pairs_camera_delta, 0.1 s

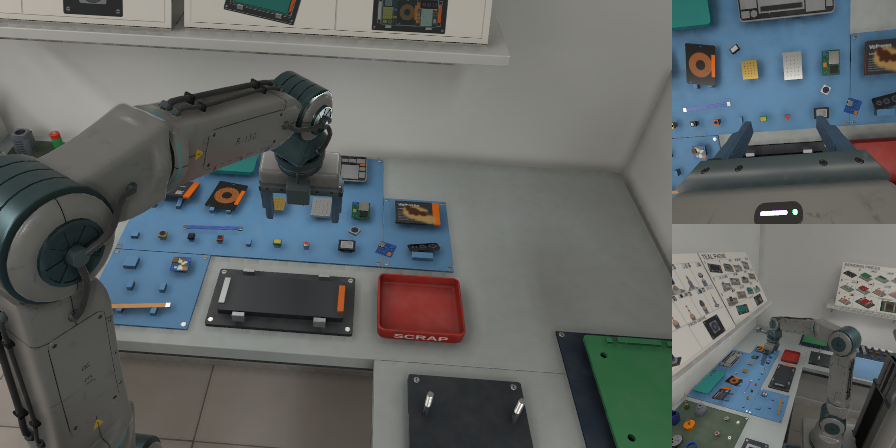R -52 -19 885, -2 57 82, 100 7 -2, 91. Base. Camera 666, 3 -74 -67

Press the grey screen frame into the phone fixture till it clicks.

position x=+0 y=+15 z=+13 rotation rx=-0.1 ry=+0.1 rz=+0.1 | base forward=+0 left=+0 turn_left=+0.0
